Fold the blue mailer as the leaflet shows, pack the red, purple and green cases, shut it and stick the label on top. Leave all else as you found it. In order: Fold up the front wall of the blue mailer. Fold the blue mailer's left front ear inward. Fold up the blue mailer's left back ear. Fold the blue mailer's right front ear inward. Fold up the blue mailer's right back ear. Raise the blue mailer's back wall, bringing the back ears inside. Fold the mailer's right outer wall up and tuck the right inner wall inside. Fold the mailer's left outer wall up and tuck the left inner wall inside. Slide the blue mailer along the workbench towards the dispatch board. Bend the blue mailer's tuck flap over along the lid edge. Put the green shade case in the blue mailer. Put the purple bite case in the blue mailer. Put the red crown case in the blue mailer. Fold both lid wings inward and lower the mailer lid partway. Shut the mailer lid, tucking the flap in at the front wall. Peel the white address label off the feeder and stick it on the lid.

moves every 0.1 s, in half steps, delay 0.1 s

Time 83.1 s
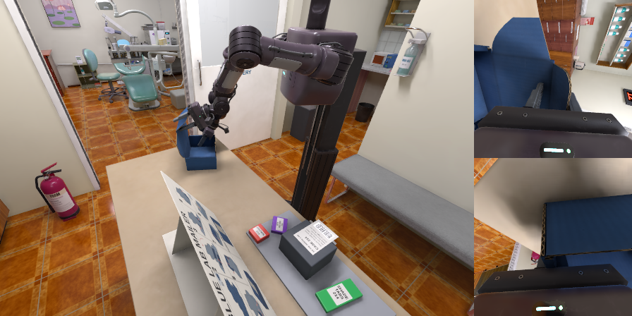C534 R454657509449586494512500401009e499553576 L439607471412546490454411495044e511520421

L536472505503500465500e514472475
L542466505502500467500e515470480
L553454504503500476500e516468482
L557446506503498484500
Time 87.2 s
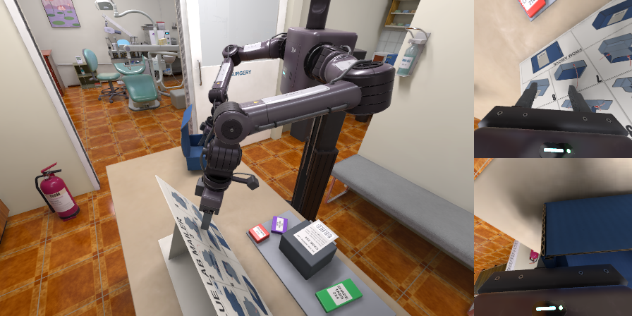C534 R455654506449586493513500401009e499552575 L485620353479598502490500400063e571533365

hold
hold
B499501503
B496502514
R504498501 B492504529
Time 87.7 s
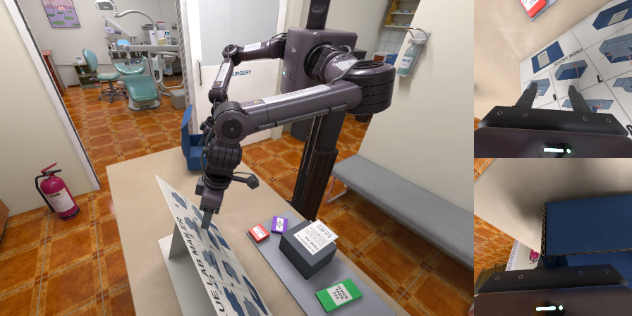C534 R455654505449586493514500401009e498552574 L486620352479598502491500400063e574533364

B488506544
L509496499500500500500 B484508555
B482509563
B481510568
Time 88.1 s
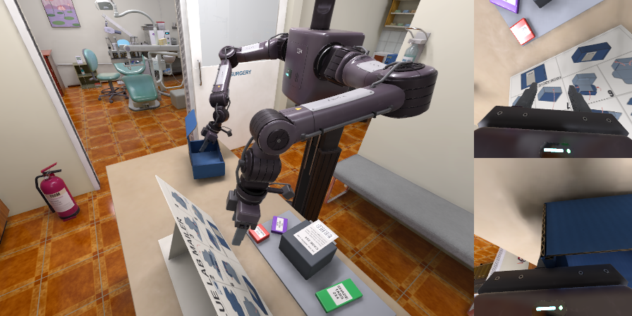C534 R460654487450586487525500403009e495552561 L510620338479598499503500400063e594533362

B481509568
L498498506 B482509563
B485508555
B488506544
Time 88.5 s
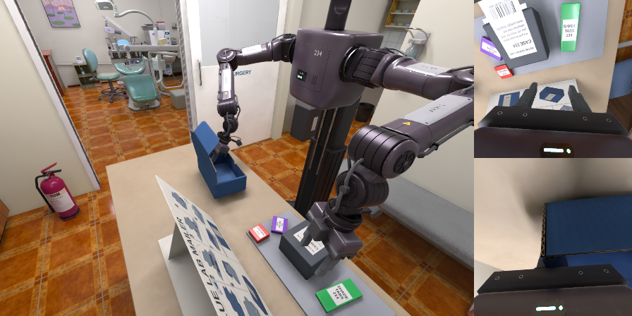C534 R475654456454586477545500411009e493552537 L554620322479598495524500403063e630533362

B492504530
B496502515
hold
hold
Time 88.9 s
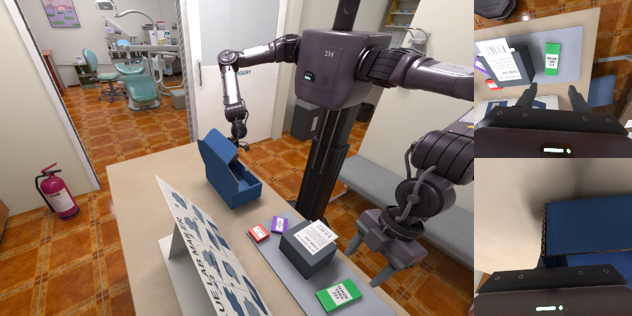C534 R483654443457586473553500415009e494552525 L576620317480598493533500406063e647533365

hold
hold
hold
hold
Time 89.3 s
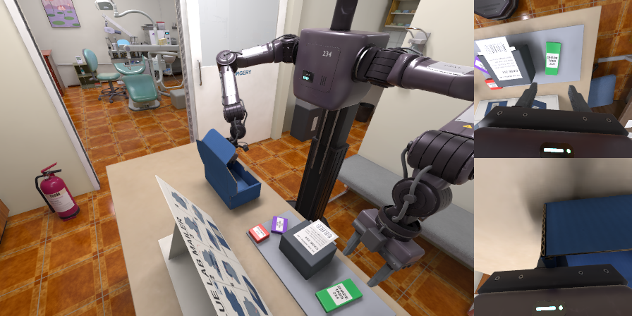C534 R483654444457586473553500415009e494552525 L575620317480598493533500406063e648533365

hold
hold
R496508505 L499526504
R496516507 L498554506
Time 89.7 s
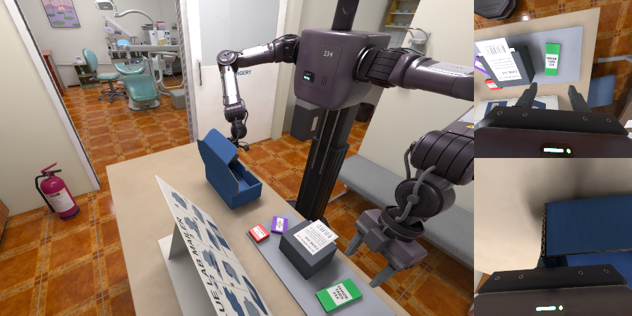C534 R483654444457586473553500415009e494552525 L575620317480598493533500406063e648533365

R499516504498500499500 L501562504
R501512503498500499526 L499560504
L498562506
L500556506500500500500
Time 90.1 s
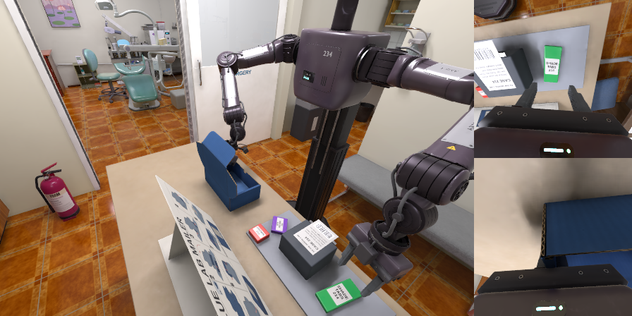C534 R482657444457586472553499415009e494554525 L574635318480598493533500406063e643536363

L501532504
R501496504500500500500 L499508502
R504470508503500499500
R510440509503500497500e493470508 L501496504
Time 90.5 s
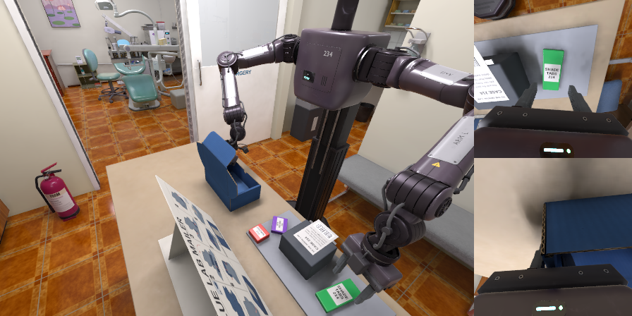C534 R483656445457586473553500415035e494553526 L574642318480598493533500406063e641537363

R512424508502500494500e492462512
R513422511502500494500e494462513
R510426514504502495500
R508430519506500494500
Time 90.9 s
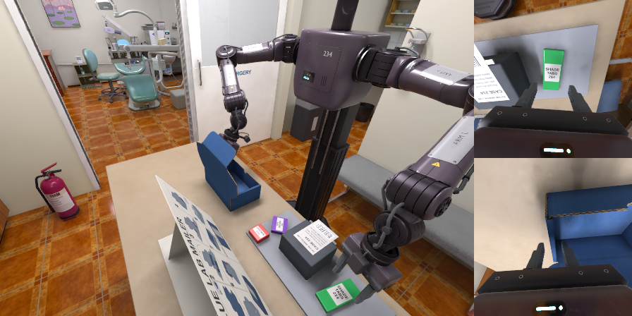C534 R485640446461588474553499415035e492544530 L574641318480598493533500406063e641537363

R500442540507500490500
R488456563508500488500
R483468581509500486500
R480472588509500486500e509478570
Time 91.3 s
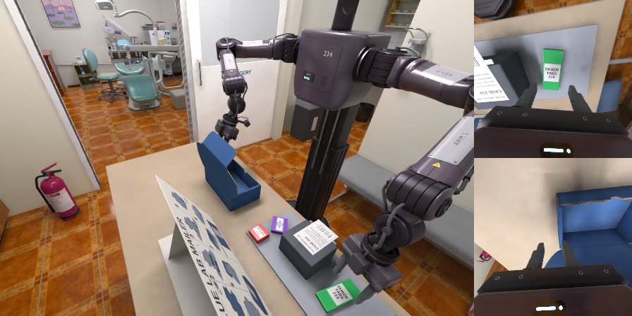C534 R484628456468592480553500415035e493539542 L574642318480598493533500406063e641537363

R480472590509500486500e512478569
R482474582509500486500e515482559
R491484549505500491500
R497496516
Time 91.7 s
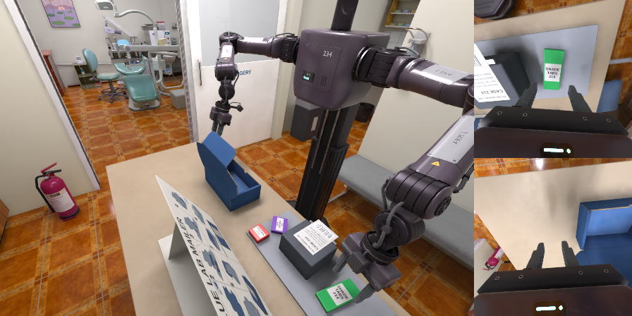C534 R479623474477596485553500415035e496535556 L574641318480598493533500406063e641537363

hold
R500500500
hold
hold
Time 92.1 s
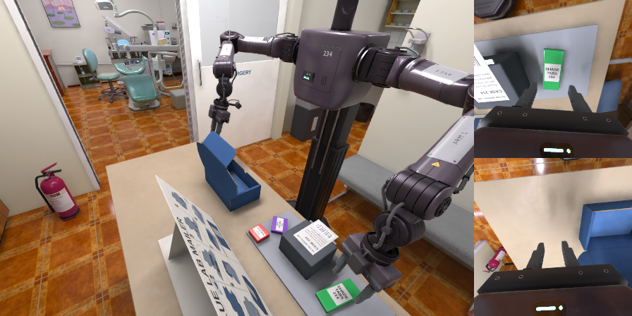C534 R479623475478597486553500415035e496535556 L574642318480598493533500406063e641537363

L502496507
L503498509
L504506508
L504516508500498500500
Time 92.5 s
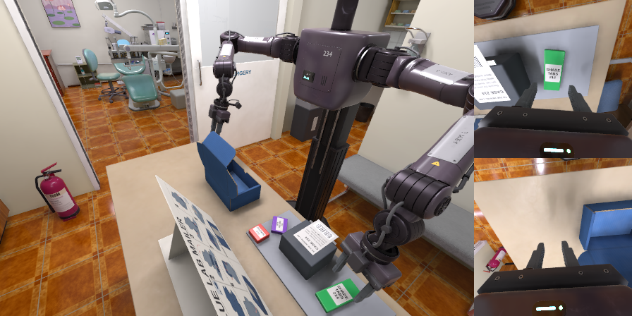C534 R479623475478596486553500415035e496535556 L575642319480598493533500406063e642538363

L503532505
L501544503
L501546503
L501538503
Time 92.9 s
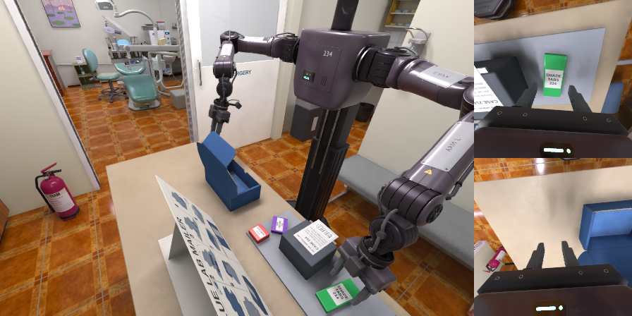C534 R479623475478596486553500415035e496535556 L575650319481598493534500406063e638541363

L501530504
L501524503
L501512503
L501502503
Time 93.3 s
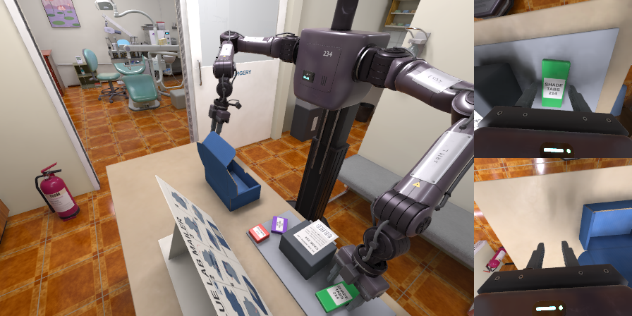C534 R479623475478596486553500415035e496535556 L575657319481598493534500406063e636543363

hold
L501498503498500499482
hold
L501496503500500500500
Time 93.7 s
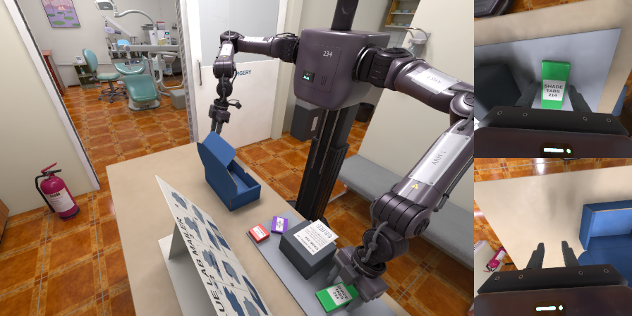C534 R479623475478596486553500415035e496535556 L575657319481598493534500406063e636543363

hold
hold
hold
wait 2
L498452506
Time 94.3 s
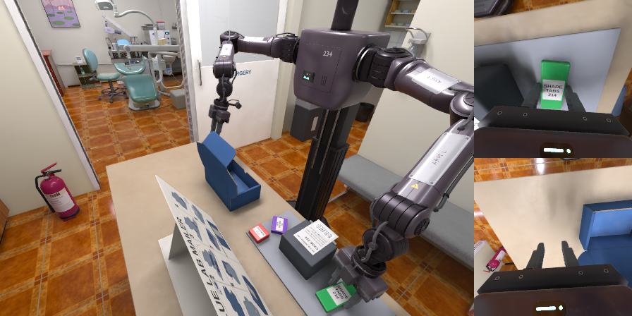C534 R479623475478596486553500415035e496535556 L575657319481598493534500406048e636543363

L497406510
L491396516
L485412527
L471438545500498500500
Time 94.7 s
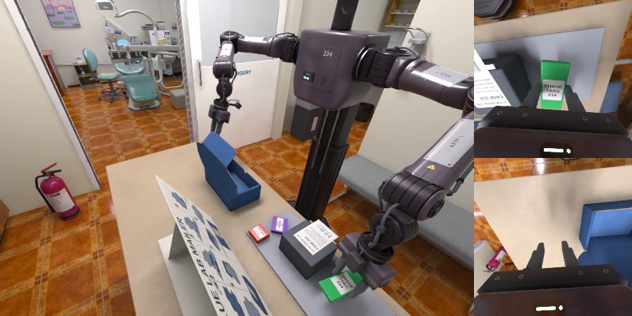C534 R479623475478596486553500415035e496535556 L574639321480598493534500406048e644537364

L457462562500496500500
L446482577501494498500
L441492588e462494494
L439498592500496500500e456492494
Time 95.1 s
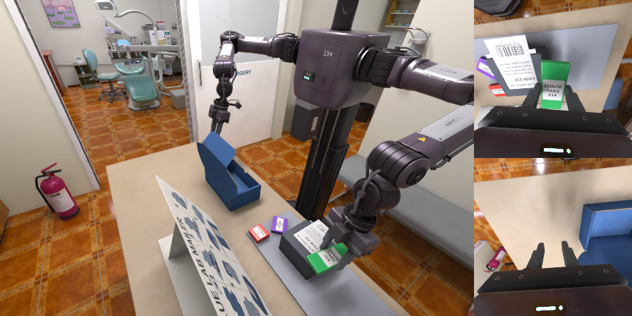C534 R479623475478597486553500415035e496534555 L563632336481598492537500407048e641536363

L439498592499494502500e446496493
L440498590e441502494
L440498590502496501500e430500497
L440500590502496501500
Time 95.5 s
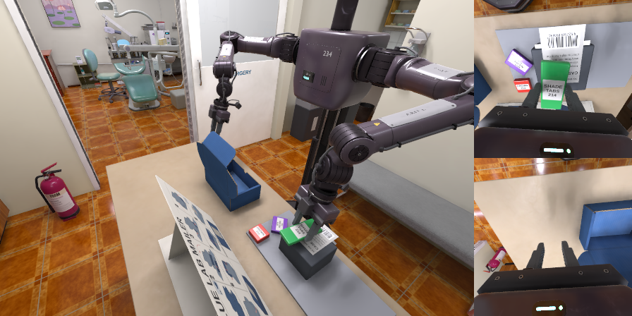C534 R479623475478596486553500415035e496535556 L549633355481598491540500408048e629535362

L438498589500496500500
L440498590500496500500
L442498591500496500500e412502514
L442498591500494500500e407500521
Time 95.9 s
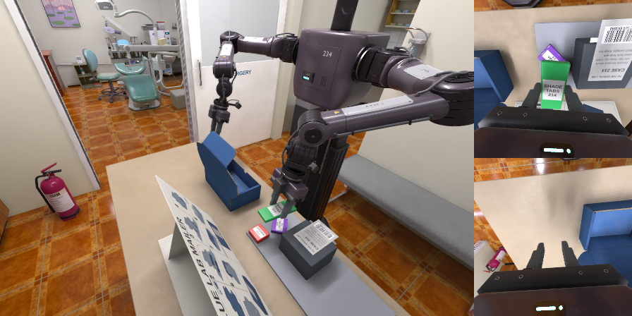C534 R479623475478596486553500415035e496535556 L537633373481598491543500410048e616536362

L440498590e408506525
L440498590500496500500e407508534
L441498588500494500500e409508542
L441498588e413510550
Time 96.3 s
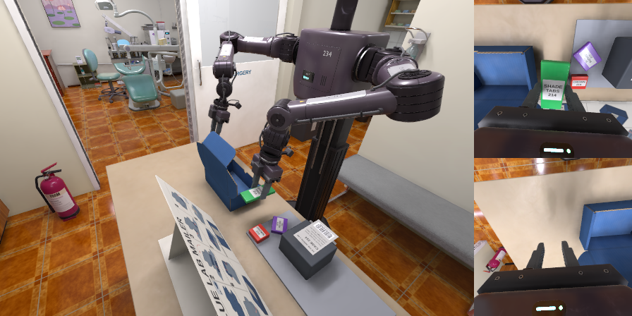C534 R479623475478596486553500415035e496535556 L523633392482598490546499411048e596537368

L441498588499496502500e418510554
L442498589499494502500
L442498589
L441498588502496501500
